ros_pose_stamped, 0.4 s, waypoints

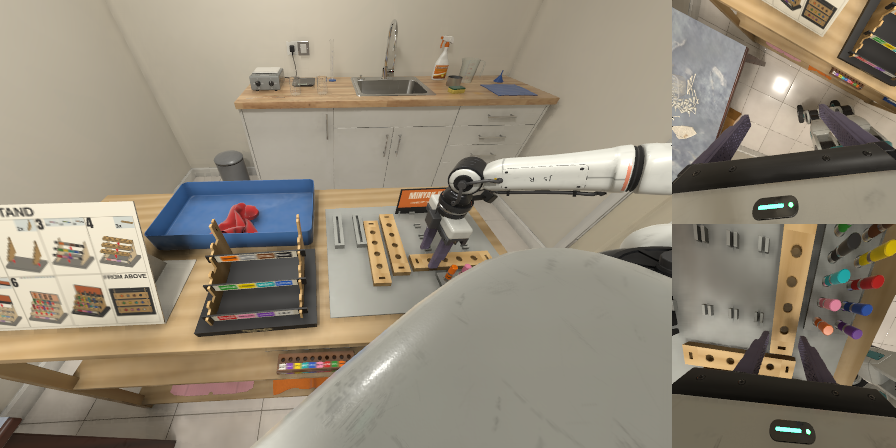R 284 -492 54, 0 1 -100, -83 55 0, 55. L 380 330 324, 0 0 -100, 0 -100 0, 128. Base. Head -37 45. Camera 135 -49 562, 56 -43 -71, -60 -80 0
right_pose: {position: {x: 0.2842, y: -0.4923, z: 0.0536}, orientation: {x: -0.474, y: 0.881, z: 0.002, w: 0.002}}
right_gripper: {position: 0.0551}
left_pose: {position: {x: 0.3801, y: 0.3299, z: 0.3242}, orientation: {x: 1.000, y: 0.001, z: 0.000, w: 0.001}}
left_gripper: {position: 0.1280}
base: {forward: 0.0000, left: 0.0000, turn_left: 0.000}
head: {pan: -0.647, tilt: 0.786}

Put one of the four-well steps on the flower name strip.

right_pose: {position: {x: 0.2849, y: -0.4918, z: 0.0302}, orientation: {x: -0.473, y: 0.881, z: -0.002, w: -0.002}}
left_pose: {position: {x: 0.3801, y: 0.3301, z: 0.3241}, orientation: {x: 1.000, y: 0.001, z: 0.000, w: 0.000}}
base: {forward: -0.0002, left: -0.0001, turn_left: 0.000}
